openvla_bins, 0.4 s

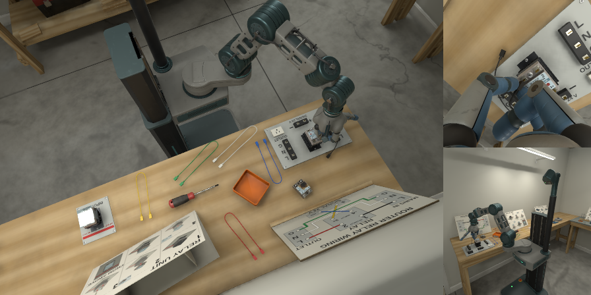R 385 -47 1110, 16 46 88, -41 -77 48, 2, tips 0 -10 157, -24 0 99, 0 12 156, -126 0 136. Base. Camera 1996, -7 -38 -92

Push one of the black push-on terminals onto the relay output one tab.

136 118 112 135 144 139 0 128 129 129 128 128 128 128 127 128 128 128 128 128 128 128
